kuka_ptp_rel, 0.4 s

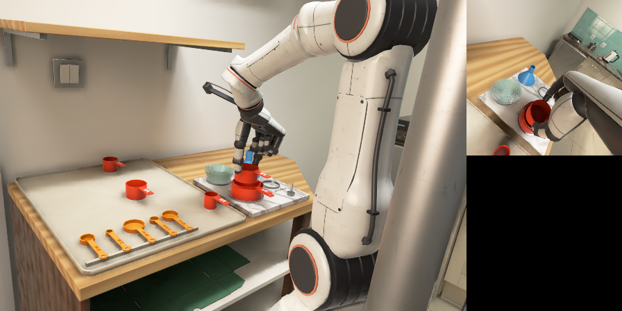R joints 27 -5 118 -54 59 67, 471 -309 999, 10 1 -100, 6 -100 -1, 41, tips 22 23 177, 21 109 178, 9 63 92, -14 61 82, -31 59 74. Torso joints 430. Base. Camera -110 490 1328, 60 -75 -30, -76 -64 9

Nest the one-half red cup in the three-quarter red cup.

PTP_REL {A1 0.72, A2 0.04, A3 0.01, A4 0.30, A5 -0.54, A6 -0.47}
GRIP(26.7)
